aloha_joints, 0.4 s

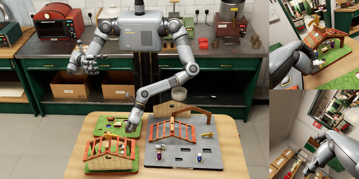R joints 27 31 0 99 -85 35 -137, 614 -106 602, 12 98 17, 98 -15 13, 96, tips 17 -13 122, 29 106 123, 6 107 125, -18 107 121. L joints 34 31 -61 94 8 -51 85, 601 -13 139, 9 -36 -93, -100 -3 -8, 15, tips 16 -28 123, 25 -59 125, 6 -59 124, -13 -42 57. Torso joints 869. Base. Camera 1660 284 1251, -78 -18 -60, -17 98 -7
[0.592, 0.542, -1.068, 1.638, 0.142, -0.888, 1.475, 0.16, 0.016, -0.028, 0.123, 0.025, -0.059, 0.125, 0.006, -0.059, 0.124, -0.013, -0.042, 0.057, 0.474, 0.537, 0.001, 1.733, -1.476, 0.612, -2.397, 1.00, 0.017, -0.013, 0.122, 0.029, 0.106, 0.123, 0.006, 0.107, 0.125, -0.018, 0.107, 0.121, 0.869, 0.000, 0.000, 0.000]

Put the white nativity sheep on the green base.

[0.601, 0.306, -1.157, 1.468, -0.023, -0.926, 1.591, 0.01, 0.018, -0.042, 0.120, 0.024, -0.052, 0.123, 0.006, -0.053, 0.122, -0.013, -0.041, 0.057, 0.474, 0.537, 0.001, 1.734, -1.476, 0.612, -2.398, 1.00, 0.017, -0.013, 0.122, 0.029, 0.106, 0.124, 0.006, 0.107, 0.125, -0.018, 0.107, 0.121, 0.869, 0.000, 0.000, 0.000]
